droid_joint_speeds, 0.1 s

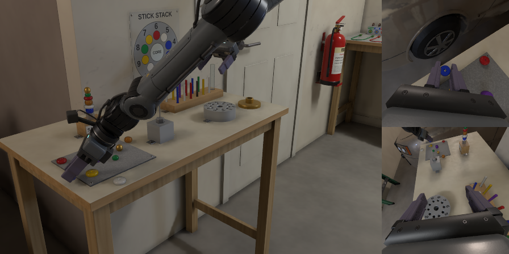R joints 48 47 -92 92 -16 12 -137, 442 -76 171, 17 81 -57, 98 -21 -1, 94. L joints 9 45 -40 59 4 -28 -98, 485 576 27, 55 40 -73, 59 -81 0, 24. Torso joints 671. Base. Camera -189 1100 469, 48 -79 -37, -85 -52 -1

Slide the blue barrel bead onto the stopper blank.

[0.00, 0.01, 0.00, 0.01, 0.00, 0.00, 0.00, 0.00, -0.31, 0.41, -0.04, 1.00, -0.01, -0.30, -0.02, 0.83, 0.000, 0.000, 0.000, 0.00]
